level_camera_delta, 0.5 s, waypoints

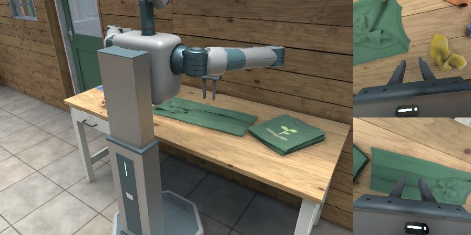R 171 674 1507, 0 100 0, -90 0 43, 45. L -92 685 1932, 0 100 0, -79 1 62, 45. Base. Camera 1648, -1 47 88, 100 3 0

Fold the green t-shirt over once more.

R484499502500513501500 L498500507500489500500 B500500500
